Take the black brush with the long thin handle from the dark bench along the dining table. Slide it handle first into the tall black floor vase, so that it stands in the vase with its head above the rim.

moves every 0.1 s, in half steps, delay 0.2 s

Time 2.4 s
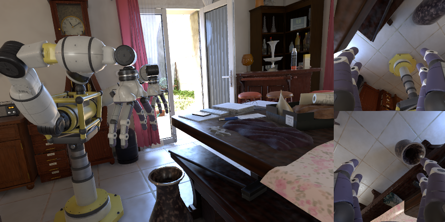C511 R460566468500600500545500589202t529383735i529616735m471616735r471384735e343475469 L472582638500600500455500410202t529617735i529383735m471383735r471617735e428515746

hold
R500504500 L500504500e504512501
R501516501e503502514 L500518500e513538501
R503534500e506510525 L501534501e518562501
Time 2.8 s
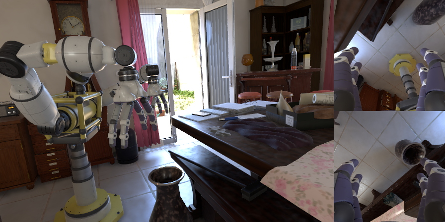C511 R460566468500600500545500589202t529383735i529616735m471616735r471384735e343475469 L472582638500600500455500410202t529617735i529383735m471383735r471617735e428515746

R503548500e508522524 L503550500e523580499
R501556499e508528518 L503558500e524584501
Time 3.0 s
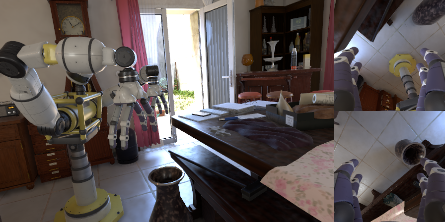C511 R461569468500600500545500590202t529383735i529616735m471616735r471384735e343475470 L472584638500600500455500411202t529617735i529383735m471383735r471617735e429518746

R500556500e508528515 L500556500500500503500e523578499
R500548500500500500500e506530514 L500550500e518568498
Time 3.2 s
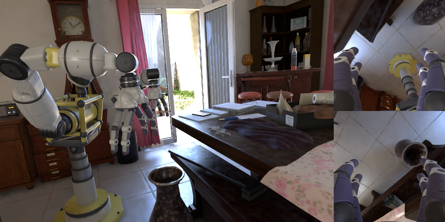C511 R461576468500600500545500590202t529383735i529616735m471616735r471384735e344479473 L473591638500600500456500410202t529617735i529383735m471383735r471617735e432531747

R500542500e505532513 L500544500e516560498
R499540501e505534510 L499540499e516558498
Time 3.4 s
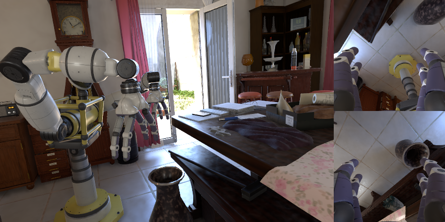C511 R461582468500600500545500590202t529383735i529616735m471616735r471384735e344482474 L473597638499600499456499410202t529617735i529383735m471383735r471617735e435538747

R500542500e505534510 L500544500e517560497
R501542499e506534511 L501544499e517560497
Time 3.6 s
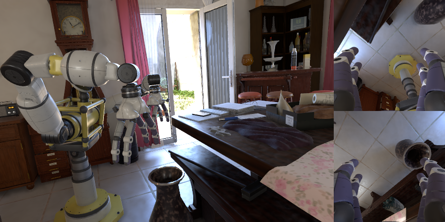C511 R461586469500600500545500590202t529383735i529616735m471616735r471384735e344486475 L472601638499600499456499410202t529617735i529383735m471383735r471617735e436544747

R500542500e506534511 L500544500e517562497
R497540500e503532511 L500540500e517560497
